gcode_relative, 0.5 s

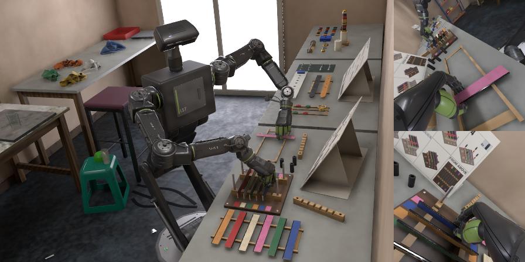R 509 45 61, 3 3 -100, 85 53 4, 0, tips 15 40 125, 24 55 125, 7 54 126, -10 43 56, -22 41 51. L 222 445 17, 1 0 -100, -49 87 -1, 26, tips 15 -26 124, 24 -68 126, 6 -67 125, -10 -40 66, -21 -39 59. Base. Camera 1526 -943 1051, -74 50 -45, 60 79 -13

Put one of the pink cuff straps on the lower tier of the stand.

T1 G91 G1 X-0.5 Y-0.6 Z-3.1
T2 G91 G1 X0.0 Y0.0 Z0.0 A0.0 B0.0 C0.0 S10.1
T2 M100 (thumb) -0.1 1.2 -0.5
T2 M100 (index) 0.1 1.1 -0.8
T2 M100 (middle) 0.1 -1.5 -0.3
T2 M100 (ring) 0.0 -0.1 -3.0
T2 M100 (little) 0.6 0.1 -2.0
